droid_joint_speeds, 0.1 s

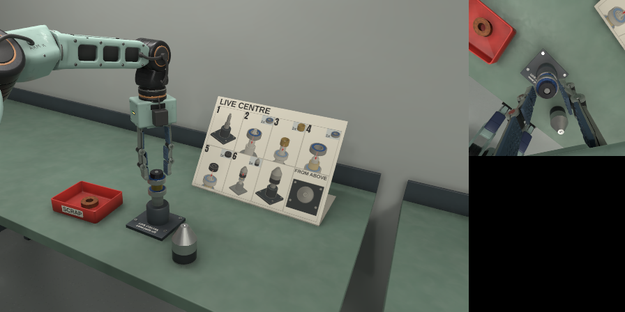R joints -47 54 -61 67 45 82 113, 608 178 163, 0 -1 -100, 87 -50 1, 46. Torso joints 349. Base. Camera -59 -362 582, 82 40 -41, 46 -89 5

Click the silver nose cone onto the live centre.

[-0.17, -0.30, -0.14, 0.41, 0.00, -0.20, 0.05, 0.66, 0.000, 0.000, 0.000, 0.00]
